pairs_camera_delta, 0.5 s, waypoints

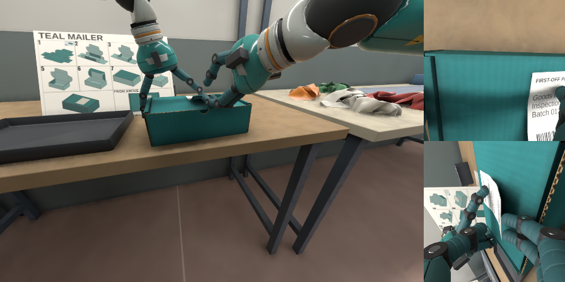R -5 -120 326, -60 6 80, 14 99 2, 18, tips 0 -18 145, 12 17 147, -12 17 147. L -108 -106 404, 19 76 62, 93 -35 15, 126, tips 0 85 140, 12 -83 141, -12 -83 141. Base. Head 0 28. Camera 963, 0 -88 -47

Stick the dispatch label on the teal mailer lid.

R: position x=+21 y=+3 z=-14 rotation rx=-2.2 ry=-0.4 rz=-0.2 grip=-1 thumb thumb_x=+0 thumb_y=+1 thumb_z=-1 index index_x=+0 index_y=-2 index_z=-1 middle middle_x=+0 middle_y=-2 middle_z=+0 | L: position x=-1 y=+4 z=+2 rotation rx=-0.7 ry=-0.8 rz=+1.2 thumb thumb_x=+0 thumb_y=-9 thumb_z=+4 index index_x=+0 index_y=+0 index_z=+0 middle middle_x=+0 middle_y=+1 middle_z=+0
